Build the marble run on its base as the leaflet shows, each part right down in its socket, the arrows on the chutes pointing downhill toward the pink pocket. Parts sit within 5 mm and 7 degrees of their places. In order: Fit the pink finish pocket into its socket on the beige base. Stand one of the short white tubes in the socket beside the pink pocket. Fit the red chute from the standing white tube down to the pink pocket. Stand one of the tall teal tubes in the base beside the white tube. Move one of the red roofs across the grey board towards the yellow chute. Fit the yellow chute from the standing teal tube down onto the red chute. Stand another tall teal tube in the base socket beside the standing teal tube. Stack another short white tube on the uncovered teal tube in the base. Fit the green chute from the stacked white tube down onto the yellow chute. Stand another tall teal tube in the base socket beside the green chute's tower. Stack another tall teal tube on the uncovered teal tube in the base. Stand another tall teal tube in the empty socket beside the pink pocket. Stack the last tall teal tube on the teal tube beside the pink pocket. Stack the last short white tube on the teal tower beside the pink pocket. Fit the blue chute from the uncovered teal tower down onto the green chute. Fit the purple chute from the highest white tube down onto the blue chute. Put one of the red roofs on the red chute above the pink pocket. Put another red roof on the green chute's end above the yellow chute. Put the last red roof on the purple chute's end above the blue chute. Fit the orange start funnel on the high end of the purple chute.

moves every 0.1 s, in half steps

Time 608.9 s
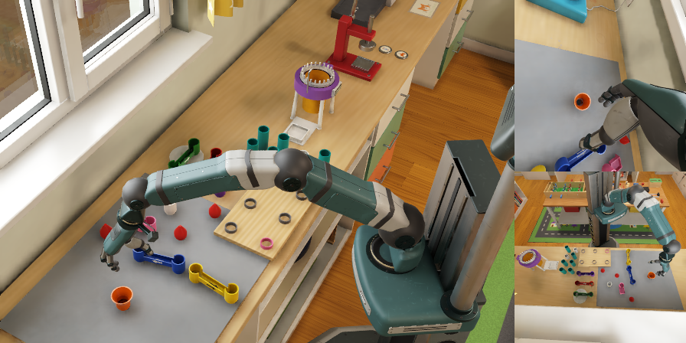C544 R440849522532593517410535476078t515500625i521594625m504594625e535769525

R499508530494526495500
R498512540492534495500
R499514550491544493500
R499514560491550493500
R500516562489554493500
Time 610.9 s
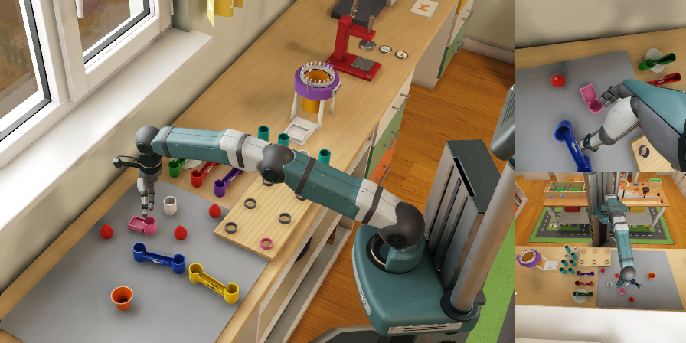C544 R441863579499580440498560580078t515500625i521594625m504594625e529793556

R503510534498530496500
R502506522498520498500
R501502512500512500500
hold
R500500502500502500500
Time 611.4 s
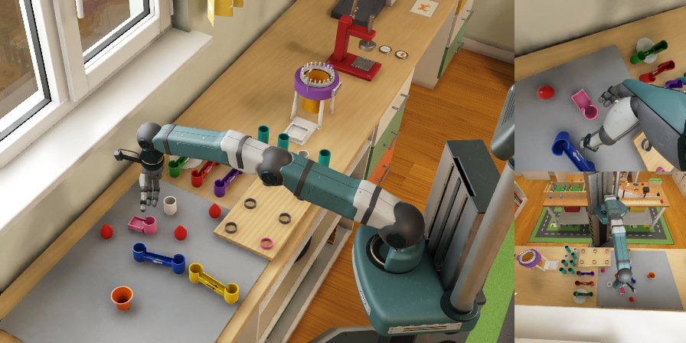C544 R441864583492580440510560579078t515500625i521594625m504594625e529798558

hold
hold
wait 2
R502518498t500504500i500495500m500495500
R502538498500502500500
R502558498500504500500i500495500m500495500
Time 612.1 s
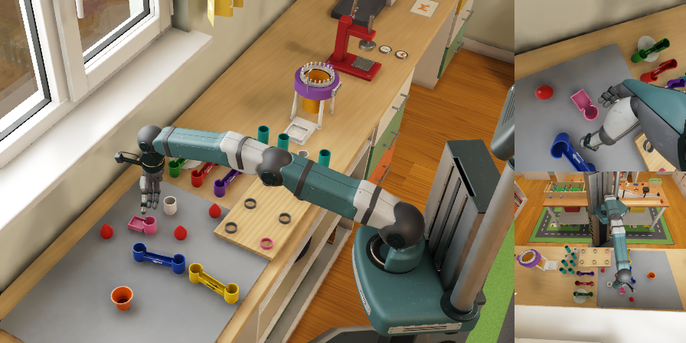C544 R442868583492580440510560579072t515503625i521590625m504590625e529799558

R502566500t500503500i500495500m500495500
R500562500500502500500t500504500i500495500m500495500
R500552500i500495500m500495500
R500538500t500504500i500495500m500495500
R500524500t500503500i500495500m500495500
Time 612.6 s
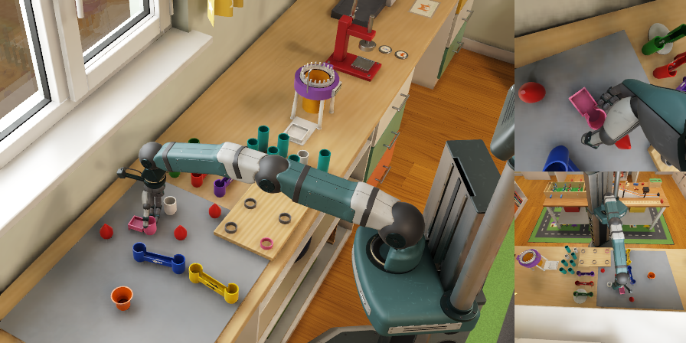C544 R442882583491580440512560579062t515507625i521584625m504584625e528806559

R500512500t500504500i500495500m500495500
R500506500t500504500i500495500m500495500
R500504500t500504500i500495500m500495500
R500504500t500504500i500495500m500495500
Rt500499500i500495500m500495500
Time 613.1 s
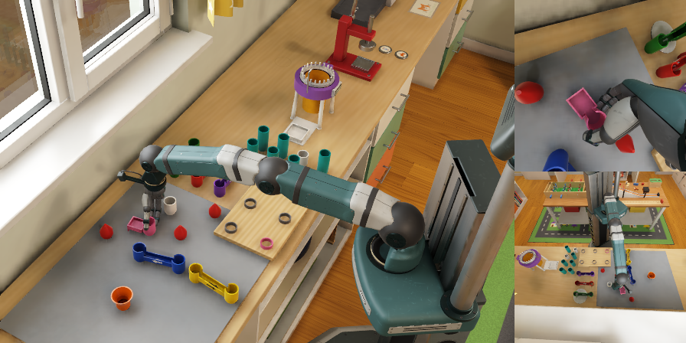C544 R442885583491580441512560579049t515512625i521576625m504576625e528807559

Ri500495500m500495500
Ri500501500m500495500
Ri500501500m500495500
Ri500502500m500495500
Rm500494500
